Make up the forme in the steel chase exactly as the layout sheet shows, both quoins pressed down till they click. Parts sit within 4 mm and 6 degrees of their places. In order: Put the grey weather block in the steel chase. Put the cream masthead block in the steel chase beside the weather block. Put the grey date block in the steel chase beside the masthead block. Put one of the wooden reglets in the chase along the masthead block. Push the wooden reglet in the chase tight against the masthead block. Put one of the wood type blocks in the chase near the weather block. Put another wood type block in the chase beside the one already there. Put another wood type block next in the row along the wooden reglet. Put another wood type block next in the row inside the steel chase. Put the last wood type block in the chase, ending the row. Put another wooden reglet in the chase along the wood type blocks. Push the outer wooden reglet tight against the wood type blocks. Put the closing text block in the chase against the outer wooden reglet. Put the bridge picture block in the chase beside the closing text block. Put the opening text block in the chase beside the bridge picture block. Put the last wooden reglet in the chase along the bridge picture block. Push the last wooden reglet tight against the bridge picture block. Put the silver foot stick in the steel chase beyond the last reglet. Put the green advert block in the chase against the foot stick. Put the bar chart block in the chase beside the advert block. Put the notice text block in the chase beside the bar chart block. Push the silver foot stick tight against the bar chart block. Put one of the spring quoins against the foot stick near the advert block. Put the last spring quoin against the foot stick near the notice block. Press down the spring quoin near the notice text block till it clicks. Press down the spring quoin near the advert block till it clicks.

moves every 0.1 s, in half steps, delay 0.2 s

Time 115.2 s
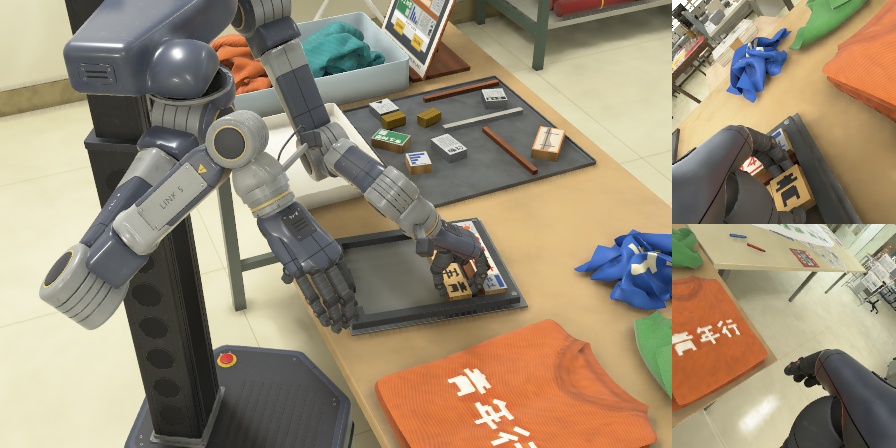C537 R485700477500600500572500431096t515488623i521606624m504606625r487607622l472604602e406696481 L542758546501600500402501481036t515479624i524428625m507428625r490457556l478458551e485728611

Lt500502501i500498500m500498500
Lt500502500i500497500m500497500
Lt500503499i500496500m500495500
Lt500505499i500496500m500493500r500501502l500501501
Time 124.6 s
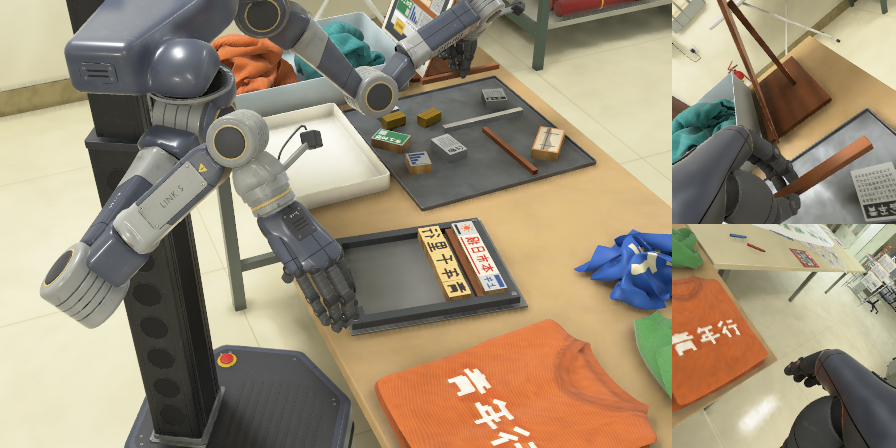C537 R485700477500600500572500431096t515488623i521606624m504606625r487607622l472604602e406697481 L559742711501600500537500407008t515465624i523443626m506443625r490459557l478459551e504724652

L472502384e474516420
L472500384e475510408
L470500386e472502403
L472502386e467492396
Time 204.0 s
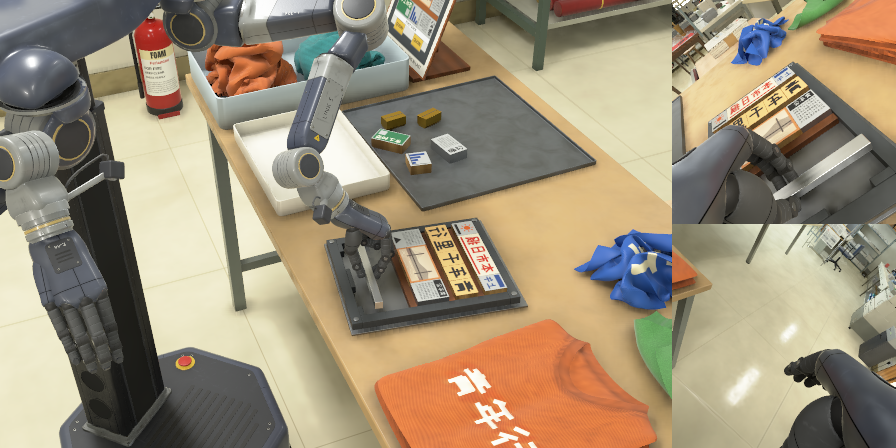C537 R414700463500600500552500414096t515488623i521606624m504606625r487607622l472604602e338697488 L504758559501599487401500487010t515468625i524443625m506443626r490457556l478459551e503666623

L500508502506500501500
L500508500506500501500
L500506500506500501500
L498504500504500501500
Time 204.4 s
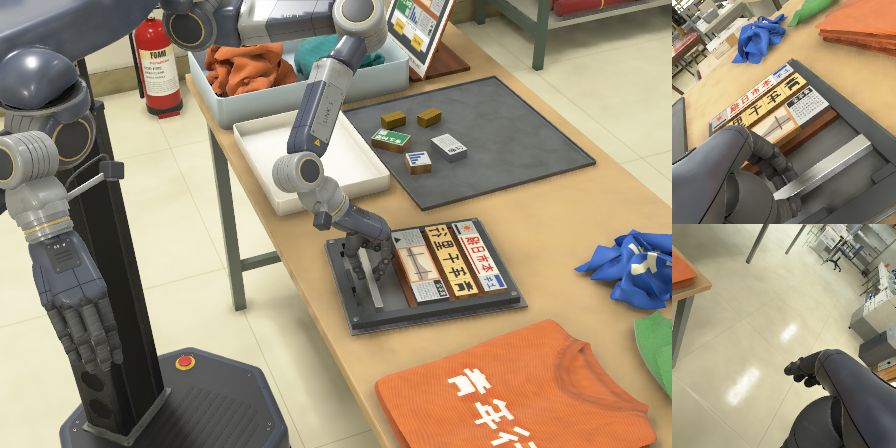C537 R414700463500600500552500414096t515488623i521606624m504606625r487607622l472604602e338697488 L504760559501600492401500487010t515468625i524443625m506444626r490457556l478459551e503667620

L498502500502500500500
hold
hold
L498498501506492499500t500490498i500504499m500505498
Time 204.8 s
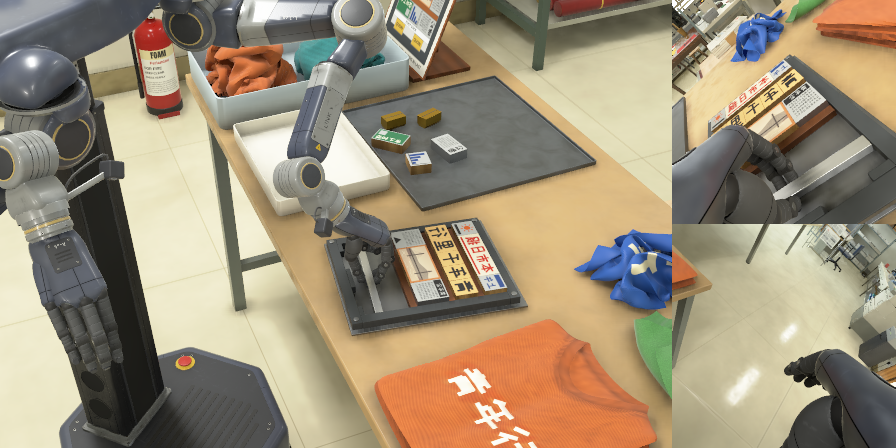C537 R414700463500600500552500414096t515488623i521606624m504606625r487607622l472604602e338697488 L504761559500600495401500487010t515468625i524443625m506444625r490457556l478459551e502668619

L496500501510486502500t500497499i500501499m500502499
L498498500506492508500t500501500i500499500m500499500
L500496502500498510500t500502500i499497500m500498500
L501494504496500518500t500503500i500496500m500497500e506492520
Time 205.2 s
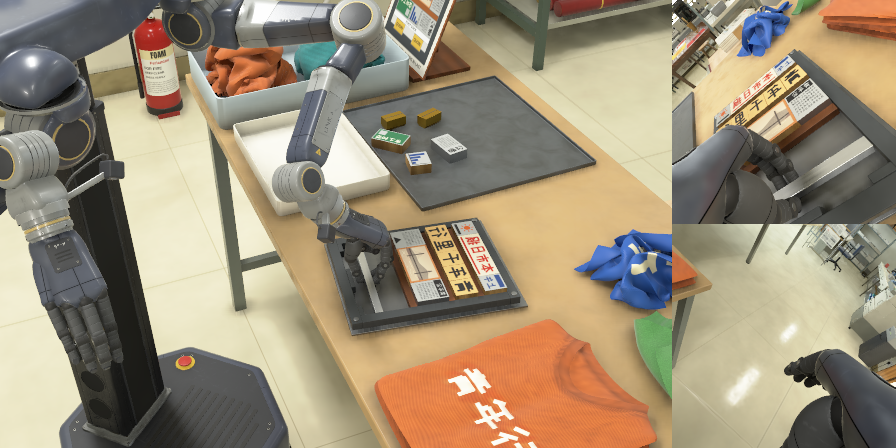C537 R414700463500600500552500414096t515488623i521606624m504606625r487607622l472604602e338697488 L503761559498600500402498481012t515469625i524443625m506443626r490457556l478459551e502669616

L499494504494500523500t500504500i500495500m500496500
L500492502494500525500t500510499i500488500m500487499r500502504l500500503
L500492500494500523500t501513499i500484500m500483499l500501503
L496492501495500519500t501514499m500486500r500502507l501502506
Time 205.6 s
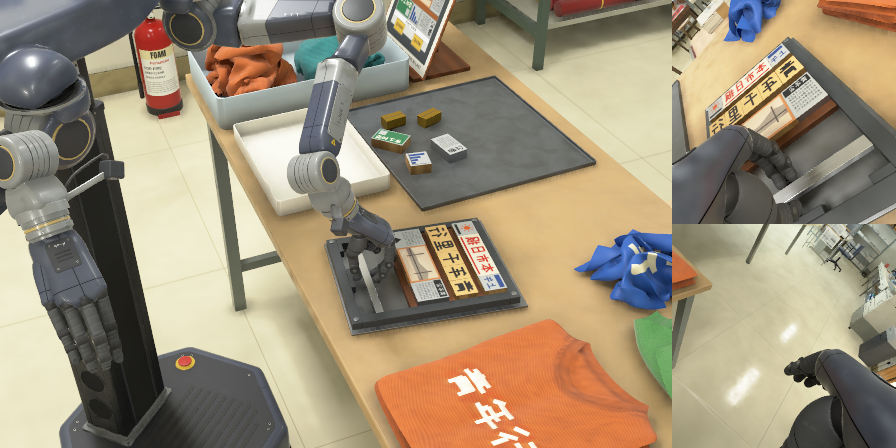C537 R414700463500600500552500414096t515488623i521606624m504606625r487607622l472604602e338697488 L503759559482598496404482481021t515472625i524436625m506437625r490458556l478459551e503668623

L490494500496500516500t501513500l500501503
L487496501t500504500r500500504
L485498501t500499500r500500502l500500502
L486498499r500500502
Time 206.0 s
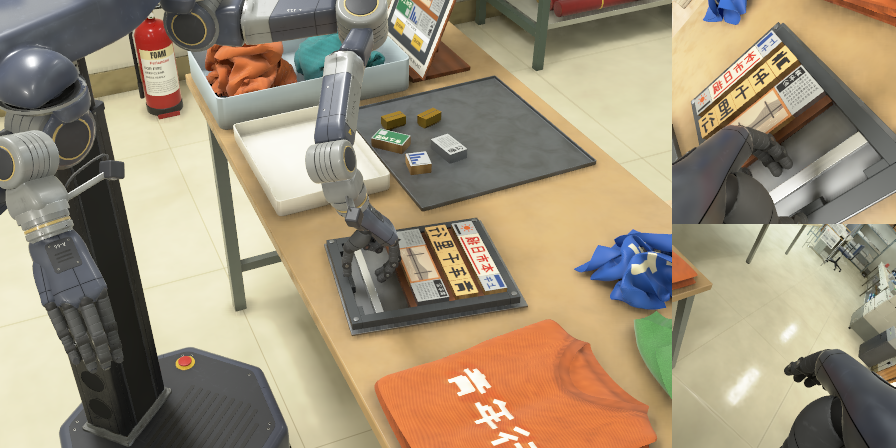C537 R414700463500600500552500414096t515488623i521606624m504606625r487607622l472604602e338697488 L501758558471596494406471481049t515487624i524423625m506423625r490460563l478460556e504668627

L488498499r500500502
L487498501l500500502
L489498502
L494500501
